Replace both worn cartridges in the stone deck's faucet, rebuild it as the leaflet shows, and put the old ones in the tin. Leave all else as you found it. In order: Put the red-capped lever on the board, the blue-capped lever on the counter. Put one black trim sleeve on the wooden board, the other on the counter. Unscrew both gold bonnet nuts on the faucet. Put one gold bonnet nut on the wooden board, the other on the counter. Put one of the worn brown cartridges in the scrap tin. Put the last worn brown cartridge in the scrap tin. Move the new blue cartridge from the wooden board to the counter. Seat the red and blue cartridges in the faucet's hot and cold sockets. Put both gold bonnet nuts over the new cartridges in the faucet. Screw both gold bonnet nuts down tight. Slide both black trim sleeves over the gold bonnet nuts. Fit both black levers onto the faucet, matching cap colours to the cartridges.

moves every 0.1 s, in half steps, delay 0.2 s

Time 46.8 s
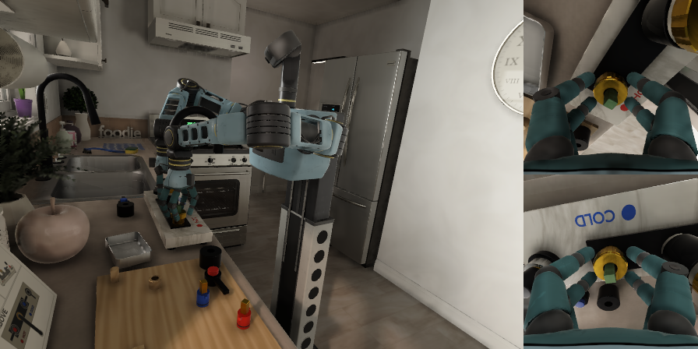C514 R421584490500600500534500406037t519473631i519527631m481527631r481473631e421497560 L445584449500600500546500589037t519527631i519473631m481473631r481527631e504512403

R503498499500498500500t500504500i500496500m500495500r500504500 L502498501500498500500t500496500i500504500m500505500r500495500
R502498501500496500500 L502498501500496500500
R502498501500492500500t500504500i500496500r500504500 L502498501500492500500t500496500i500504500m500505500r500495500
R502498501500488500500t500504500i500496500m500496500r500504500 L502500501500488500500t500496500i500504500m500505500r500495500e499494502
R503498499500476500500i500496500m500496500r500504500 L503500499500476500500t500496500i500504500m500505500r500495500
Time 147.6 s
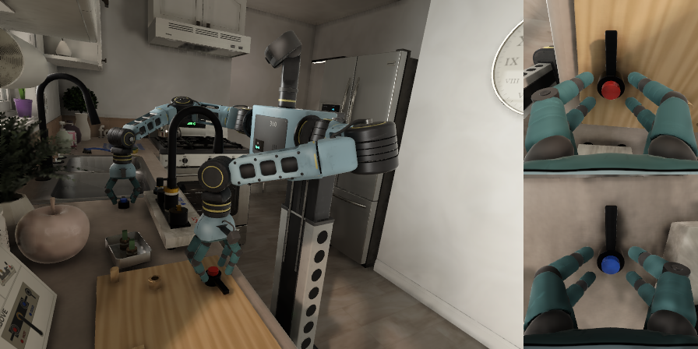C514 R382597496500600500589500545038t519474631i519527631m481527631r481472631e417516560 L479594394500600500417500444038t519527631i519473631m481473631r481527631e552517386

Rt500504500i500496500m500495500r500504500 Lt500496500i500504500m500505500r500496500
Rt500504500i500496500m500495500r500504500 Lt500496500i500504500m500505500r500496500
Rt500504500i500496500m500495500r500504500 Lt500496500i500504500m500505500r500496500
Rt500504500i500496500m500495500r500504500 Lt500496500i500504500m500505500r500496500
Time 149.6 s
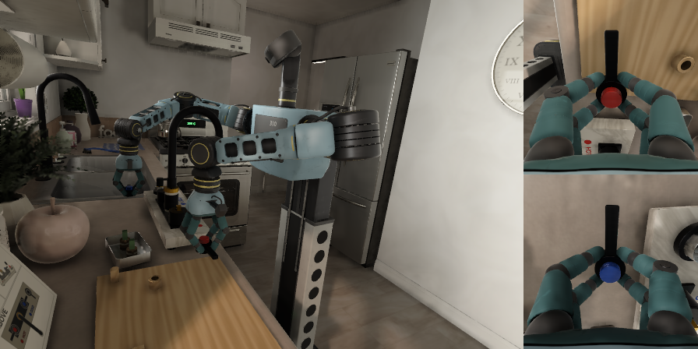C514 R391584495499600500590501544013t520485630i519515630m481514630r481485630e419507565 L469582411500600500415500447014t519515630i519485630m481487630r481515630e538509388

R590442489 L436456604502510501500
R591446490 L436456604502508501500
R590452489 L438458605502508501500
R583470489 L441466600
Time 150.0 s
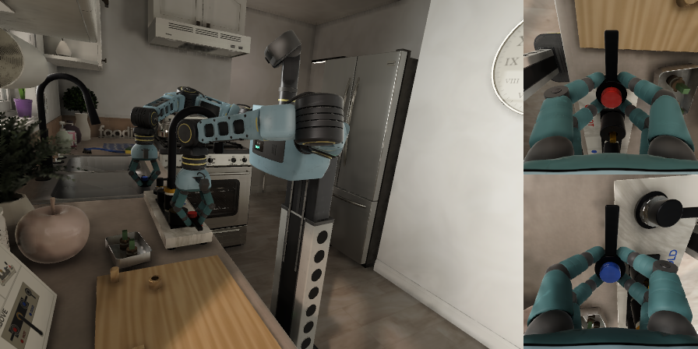C514 R406574493499600500590501544013t520485630i519515630m481514630r481485630e420502567 L457575429500600500413500452014t519515630i519485630m481487630r481515630e521505394

R571488490 L446478589501506503500
R549510492 L461500565
R530520495 L477516540
R514518499 L492518516
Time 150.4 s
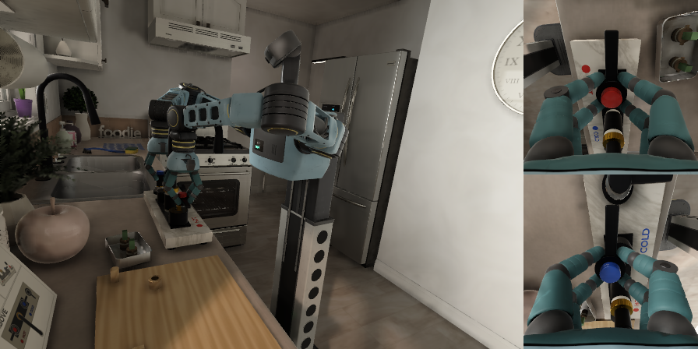C514 R418569491499600500590500544013t520485630i519515630m481514630r481485630e421500566 L448570444501600500411501455014t519515630i519485630m481487630r481515630e510503401

L500510504
hold
hold
hold
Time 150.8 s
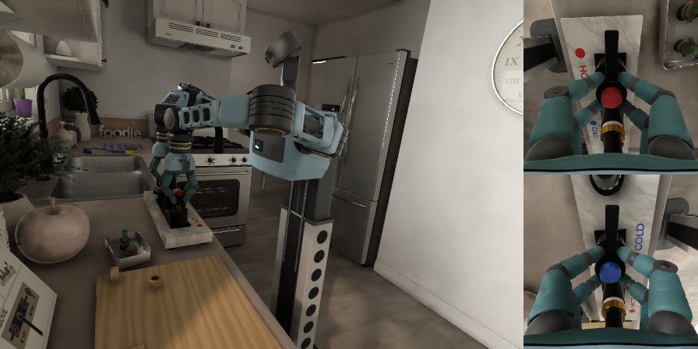C514 R421572491500600500590500544013t520485630i519515630m481514630r481485630e421501565 L444572449500600500411500455014t519515630i519485630m481487630r481515630e505504404

hold
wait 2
Ri501480490m501479489r501521490 L504498497
hold
hold
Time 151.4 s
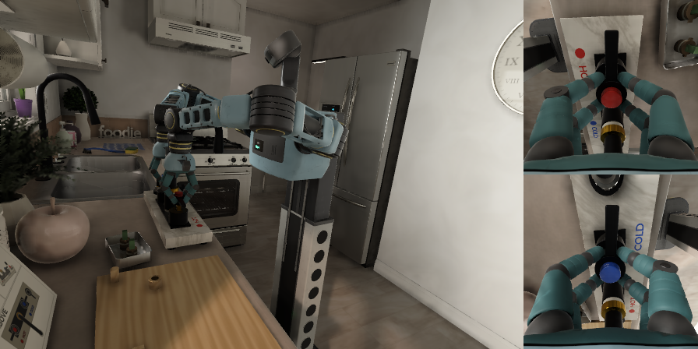C514 R421572491500600500590500544013t520485630i519515630m481514630r481485630e421501565 L445572449500600500411500455014t519515630i519485630m481487630r481515630e505504404

hold
hold
R503500499499496502500i501480491m501479490r501521490 L504500502
R504502500499490502500 L504502502
R504506500i501480491m501479490r501521490 L504506500
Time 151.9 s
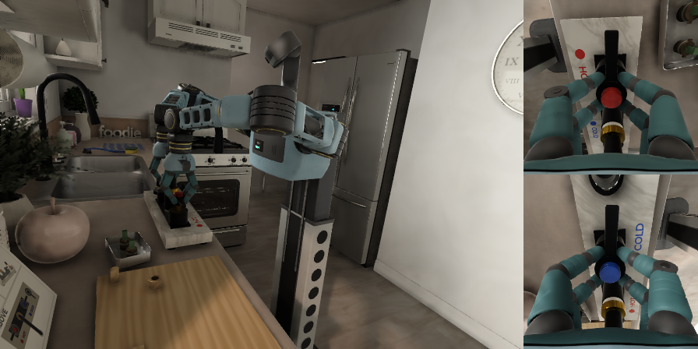C514 R421572491500600500590500544013t520485630i519515630m481514630r481485630e421501565 L445572449500600500411500455014t519515630i519485630m481487630r481515630e506504404

R504508502500494500500i501480491m501479490r501521490 L504508500
R502512501i501480491m501479490r501521490 L504512500
R502514501i501480491m501479490r501521490e499500493 L504514502
R503516499i501480491m501479490r501521490 L502516501e493502505
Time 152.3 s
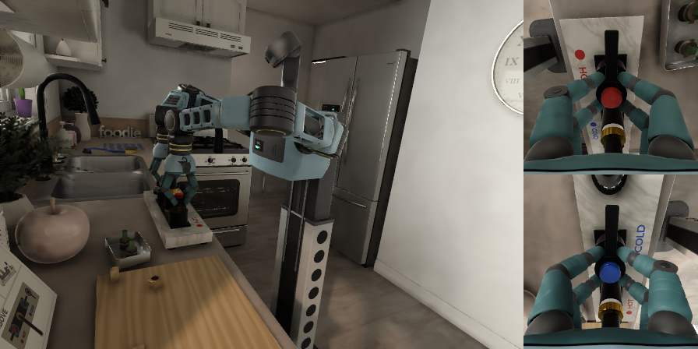C514 R422573491500600500588500548013t520485630i519515630m481514630r481485630e420501565 L445573449500600500411500455014t519515630i519485630m481487630r481515630e506504404

R504516502i501480491m501479490r501521491 L502516501
R502514501i501480491m501479490r501520491 L503514499
R504510502i502480491m501479490r501520491 L504510502
R504506502i502480491m502479490r502521490
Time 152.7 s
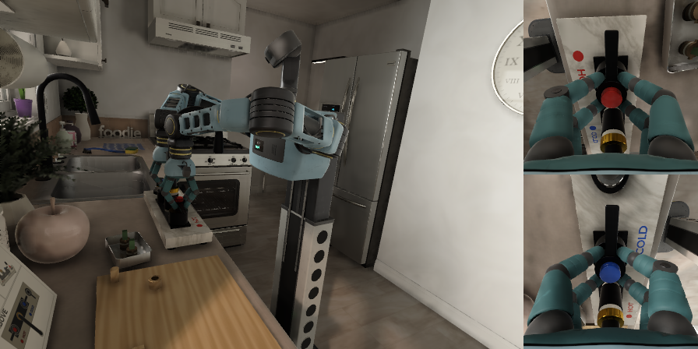C514 R422577491500600500587500549013t520485630i519515630m481514630r481485630e420502565 L445577449500600500411500455014t519515630i519485630m481487630r481515630e505505404

Ri502480491m502479490r502521490
Rt498513495i502480491m502479490r502521490
Ri502480491m502479490r502521490 Lm501519491r501479490
Ri502480491m502479490r502521490
R502502501t499510497i501485494m501484493r501515494 L503502499t499490496i501516493m501515494r501484493
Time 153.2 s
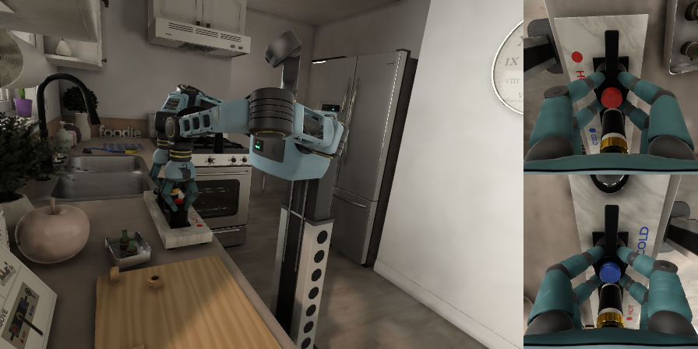C514 R422578491500600500587500549013t519485630i519515630m481514630r481485630e420502564 L445578449500600500411500455014t519515630i519485630m481487630r481515630e505505404

R502500501t500503499i500495498m500494498r500505498 L503500499t500497499i500506498m500505498r500494498
Rt500499500i500501500m500501500r500499500 Lt500501500i500499500m500499500r500501500
Rt500497500i500503500m500503500r500497500 Lt500503500i500497500m500497500r500503500
Rt500496500i500505500m500505500r500496500 Lt500504500i500495500m500495500r500504500
Rt499482500i500518500m500520500r500482500 Lt499518500i500482500m500480500r500518500
Rt499469500i500531500m500532499r500470500 Lt499530500i500471500m500467499r500530499
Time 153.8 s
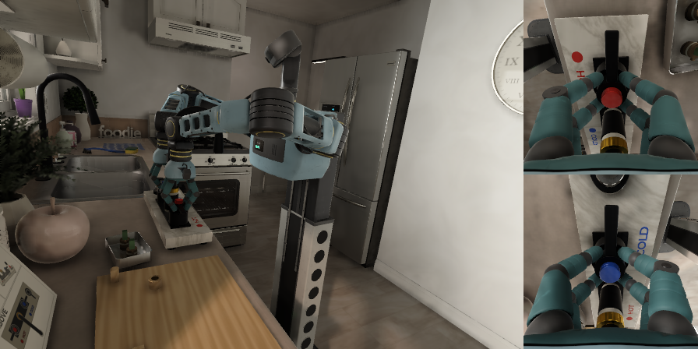C514 R422578491500600500587500549017t520483630i519517630m481516630r481483630e420502564 L445578449500600500411500455018t520518630i519483630m481485630r481517631e505505404

Rt499478500i500522500m500524500r500475500 Lt499521500i500478500m500475499r500524499
Rt500491500i500511500m500511500r500488500 Lt500509500i500489500m500488500r500512500
Rr500498500 Lr500502501
L502498501t500499501m500501501r500499501
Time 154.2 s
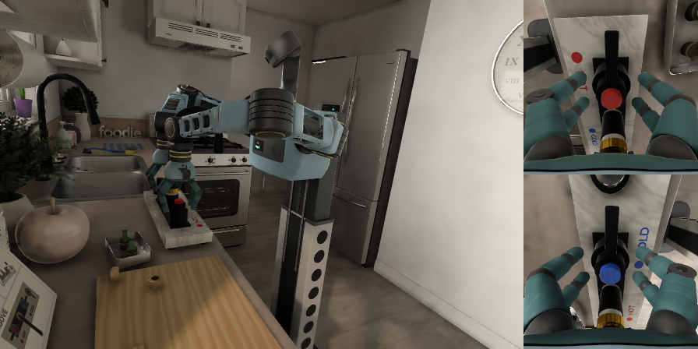C514 R422578491500600500587500549068t519456631i519541631m481541631r481459631e420502564 L445578449500600500411500455067t519543631i519460631m481459630r481541631e505506404

hold
Rr500501500
R503496499 L502496501
R503492499 L504492502
R504478502 L504478500
R503460504 L505462498
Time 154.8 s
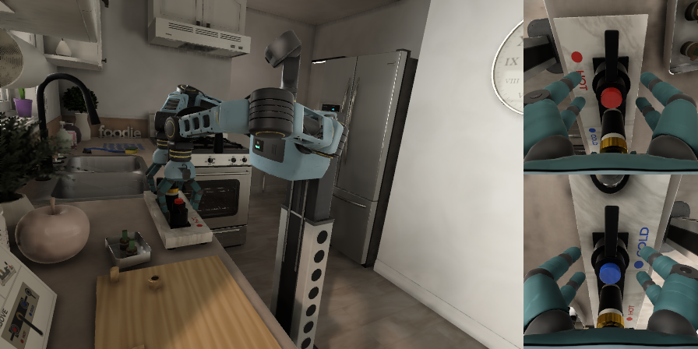C514 R422578491500600500587500549070t519457631i519543631m481543631r481456631e420502564 L445577449500600500411500455070t519543631i519457631m481457631r481543631e505505404

R501438519 L517440489500498500500
R498422538 L533424477
R495418565 L555418459500496500500
R493420587 L571420447498496499500
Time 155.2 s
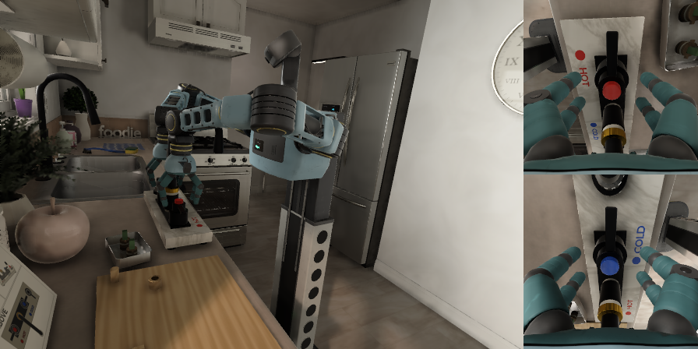C514 R421572492500600500587500549070t519457631i519543631m481543631r481457631e421500566 L446572448499600500411500455070t519543631i519457631m481457631r481543631e507503403

R491428595 L576428441499496497500
R492436593503502499500 L573436443499496497500
R492448575 L561448453
R495462556 L546462465
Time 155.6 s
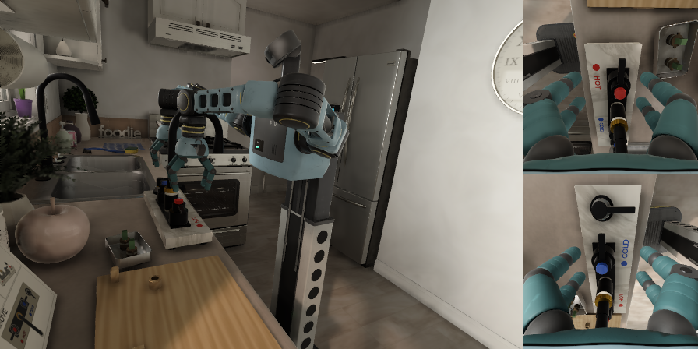C514 R420557507500600499587501549070t519457631i519543631m481543631r481457631e427501585 L458557439499600500412499453070t519543631i519457631m481457631r481543631e523498395

R498478533 L527478478
hold
hold
hold
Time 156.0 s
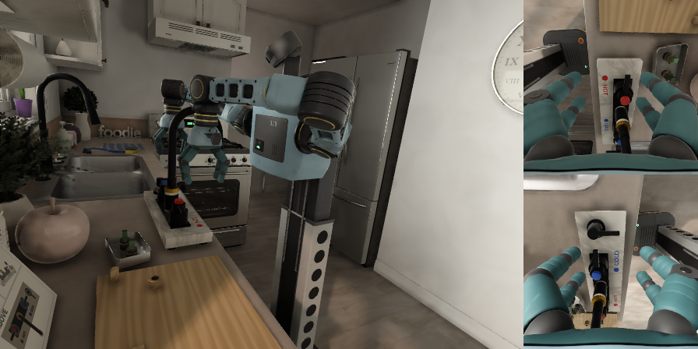C514 R419550516500600499588500548070t519457631i519543631m481543631r481457631e430503592 L465550433499600500412499452070t519543631i519457631m481457631r481543631e530497393

hold
hold
hold
hold
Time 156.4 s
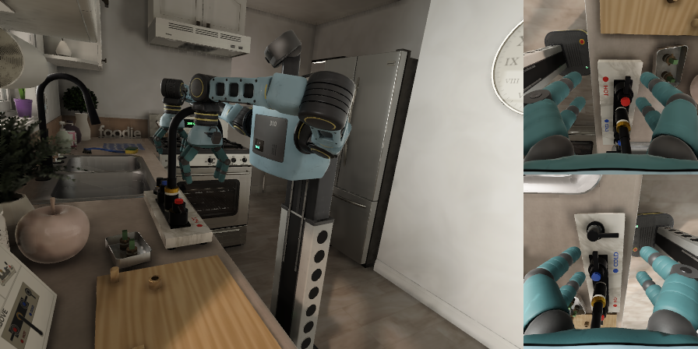C514 R419550516500600500588500548070t519457631i519543631m481543631r481457631e430503591 L465550433500600500412500452070t519543631i519457631m481457631r481543631e530497393

hold
hold
hold
hold
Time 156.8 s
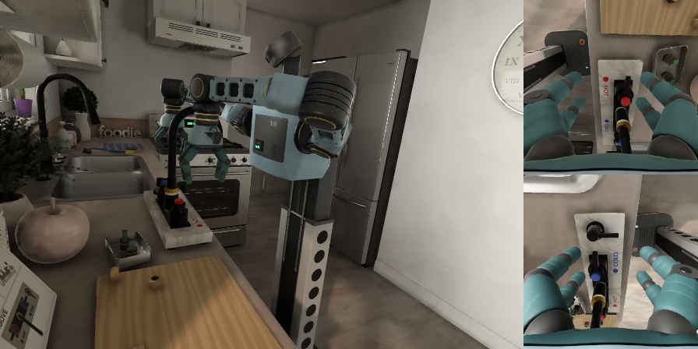C514 R419550516500600500588500548070t519457631i519543631m481543631r481457631e430503591 L465550433500600500412500452070t519543631i519457631m481457631r481543631e530497393

hold
hold
hold
hold
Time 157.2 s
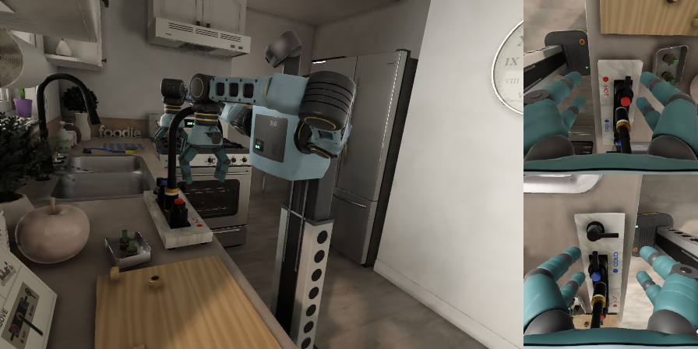C514 R419550516500600500588500548070t519457631i519543631m481543631r481457631e430503591 L465550433500600500412500452070t519543631i519457631m481457631r481543631e530497393

done
